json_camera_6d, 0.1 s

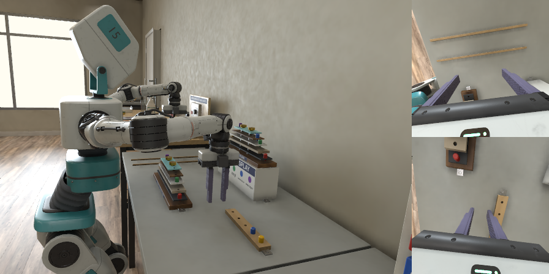R 36 207 946, -5 98 20, 94 -2 33, 39. L -176 -11 1537, -4 98 20, 94 -3 33, 128. Base. Camera 477, 4 -98 -20
{"right": {"position": [0.036, 0.207, 0.946], "rotation": [-0.324, -0.205, 0.924, 0.945, -0.021, 0.327], "gripper": 0.039}, "left": {"position": [-0.176, -0.011, 1.537], "rotation": [-0.327, -0.199, 0.924, 0.944, -0.030, 0.328], "gripper": 0.128}, "base": [0.000, 0.000, 0.000]}

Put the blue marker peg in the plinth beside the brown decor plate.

{"right": {"position": [0.076, 0.215, 0.916], "rotation": [-0.324, -0.198, 0.925, 0.945, -0.026, 0.326], "gripper": 0.039}, "left": {"position": [-0.176, -0.011, 1.537], "rotation": [-0.327, -0.200, 0.924, 0.944, -0.030, 0.328], "gripper": 0.128}, "base": [0.000, 0.000, 0.000]}
